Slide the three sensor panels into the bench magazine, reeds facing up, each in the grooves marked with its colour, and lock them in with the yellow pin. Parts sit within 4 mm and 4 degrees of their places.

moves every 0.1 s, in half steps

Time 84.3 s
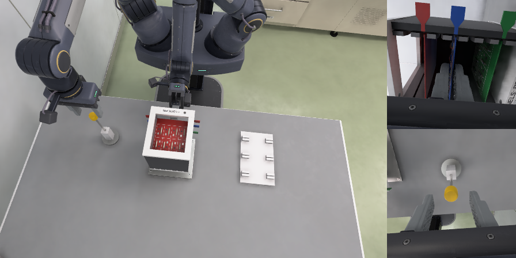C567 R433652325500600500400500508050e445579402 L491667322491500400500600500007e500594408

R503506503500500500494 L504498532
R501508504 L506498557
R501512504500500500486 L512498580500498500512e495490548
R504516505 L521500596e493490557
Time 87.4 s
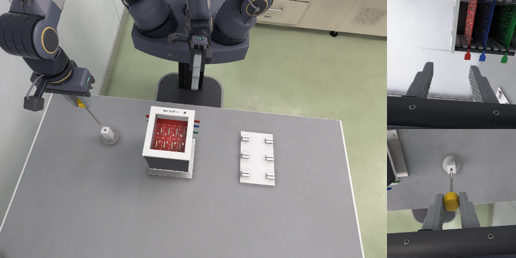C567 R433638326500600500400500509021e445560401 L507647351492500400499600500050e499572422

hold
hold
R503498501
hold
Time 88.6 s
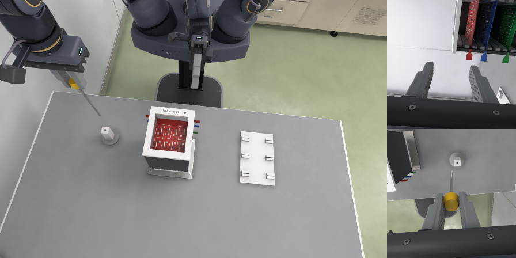C567 R440614326500600500400500509021e447556404 L507647351492500400500600500050e497571422

R583418498
R602438496
R612456495
R616476495
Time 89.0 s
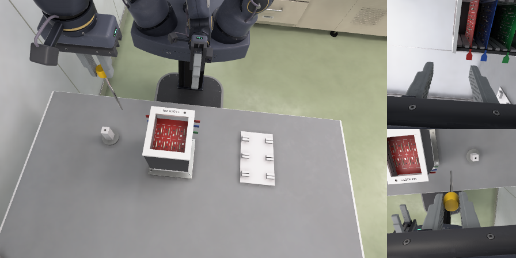C567 R461602324500600500400500509021e454557402 L507647351492500400500600500050e497571422

R620488494
R620498494
R618504495
R610508495
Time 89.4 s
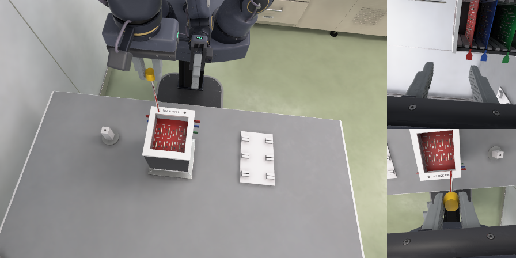C567 R485602323500600500400500508021e465560397 L507647351492500400500600500050e497571422

R594510497
R569508498
R546506500
R521502501
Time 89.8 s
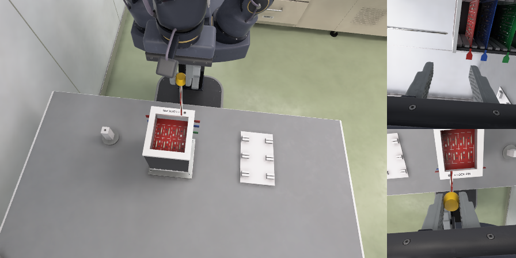C567 R498604322500600500400500509021e473563394 L507647351492500400500600500050e497571422

hold
hold
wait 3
R502500506
R503500509e508494510
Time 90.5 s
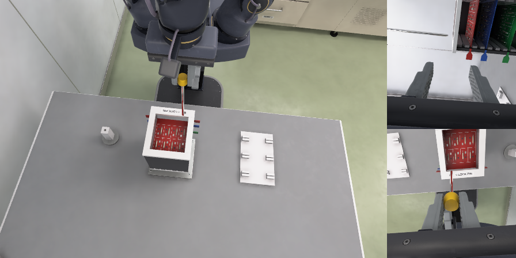C567 R498604322500600500400500508021e473563394 L507647351492500400500600500050e497571422

R504500513498500501500e507492515
R504500513
R504502513
R504500511
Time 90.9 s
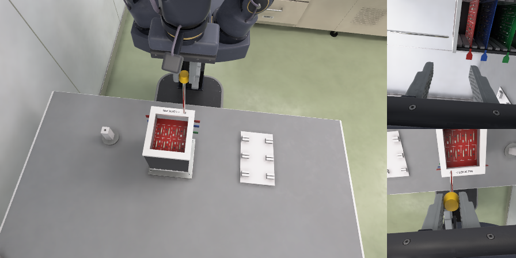C567 R499605324500600499400500508021e474562397 L507647351492500400500600500050e497571422

R504504511499500503500
R501506510
R503508508
R501508504
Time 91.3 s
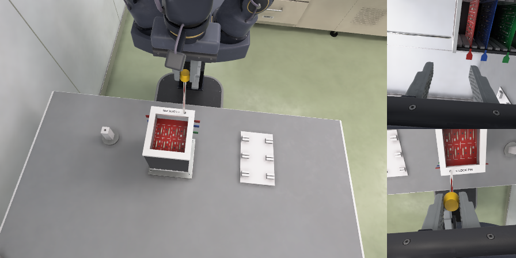C567 R500606326499600499400499508021e474561399 L507647351492500400500600500050e497571422

R501510502
R501510502
R501510504
R501508502
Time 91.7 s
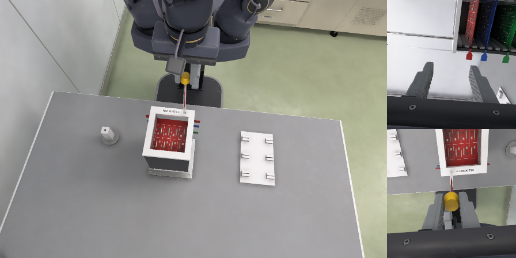C567 R500608326499600499400499508021e473560399 L507647351492500400500600500050e497571422

R499504503
hold
hold
R501498502
R501500502
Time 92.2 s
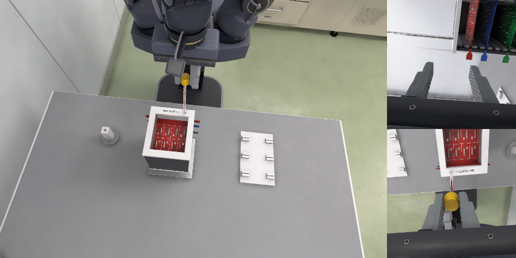C567 R500609326499600499400500508021e473560399 L507647351492500400500600500050e497571422

R501508502
R499520503
R501536502
R501552502
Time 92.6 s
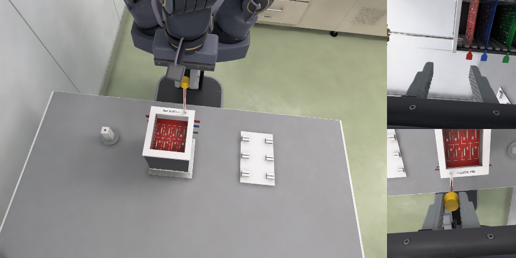C567 R500613326500600499400500508021e473560400 L507647351492500400500600500050e497571422

R501566502
R501572502
R501576502
R499576503
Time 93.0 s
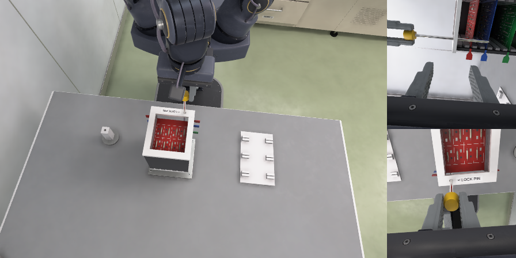C567 R500628326499600499400499508021e474560399 L507647351492500400500600500050e497571422

R499570503
R501560502
R501544502
R501528502
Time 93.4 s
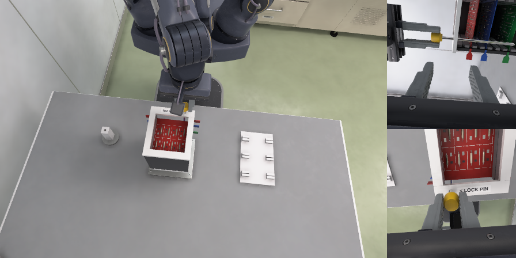C567 R500641326499600499400499508021e475562397 L507647351492500400500600500050e497571422

R501514502
hold
hold
hold
R501500502
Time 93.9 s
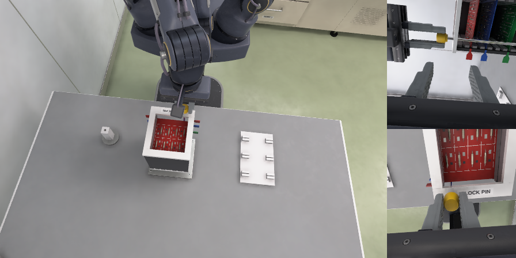C567 R500643326499600499400499508021e475562397 L507647351492500400500600500050e497571422

R501504502
R501508502
R501508504
R501508504499500498500
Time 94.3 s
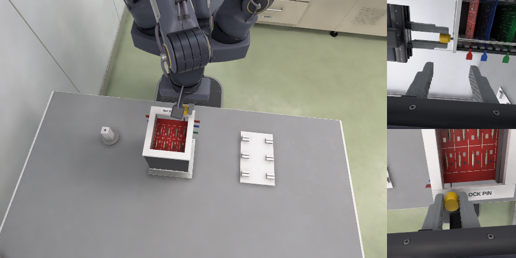C567 R500645326499600499400499508021e475562397 L507647351492500400500600500050e497571422

R501508504
R501508504
R501508504502500499500
R501506502
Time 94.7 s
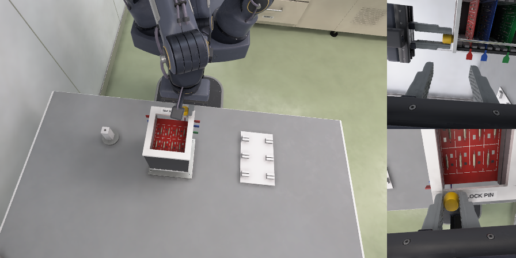C567 R500646326500600498400500508021e475562397 L507647351492500400500600500050e497571422

R501498502
hold
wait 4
R501498504500500500514
R501498504500500500513
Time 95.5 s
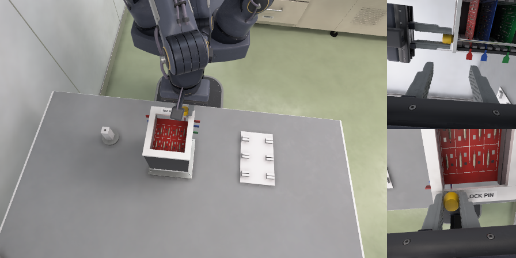C567 R500646326500600499400500508021e475562396 L507647351492500400500600500050e497571422

hold
hold
R499498503
R499488503
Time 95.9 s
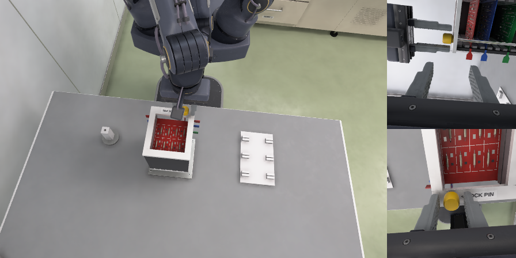C567 R500646326500600499400500508034e475562397 L507647351492500400500600500050e497571422

R499476503
R495458504
R486444509500500500520
R470434518
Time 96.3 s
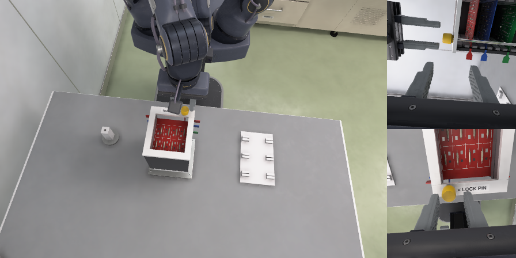C567 R498639326500600499400500508034e472560399 L507647351492500400500600500050e497571422

R458438525500500500532
R449450530
R451468529500500500525
R463484523
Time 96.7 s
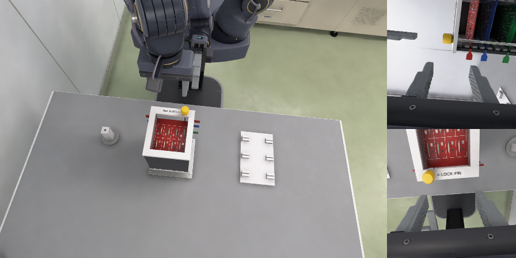C567 R489629332501600499400501508070e465555406 L507647351492500400500600500050e497571422

R477492514
R490496508
hold
hold
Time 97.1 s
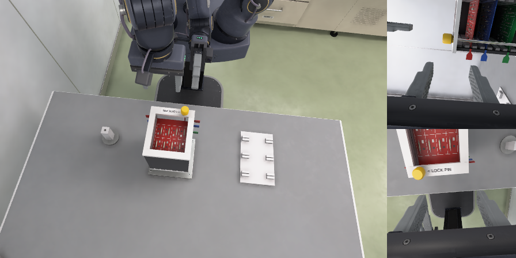C567 R485628333500600499400501509070e462554408 L507647351492500400500600500050e497571422

hold
hold
hold
hold
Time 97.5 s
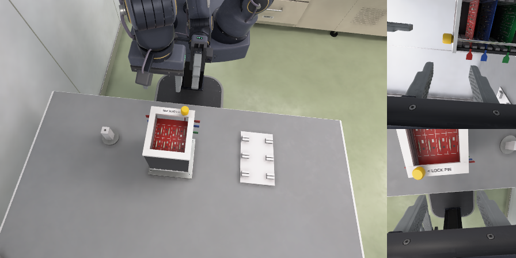C567 R485628333500600499400500509070e462554408 L507647351492500400500600500050e497571422

hold
hold
hold
hold
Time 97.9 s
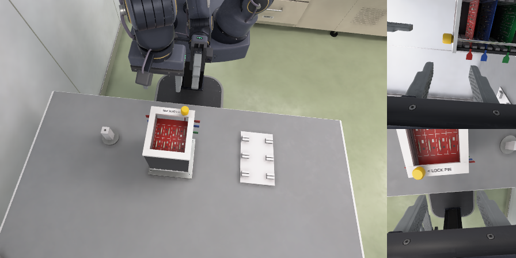C567 R485628333500600499400500509070e462554408 L507647351492500400500600500050e497571422

done
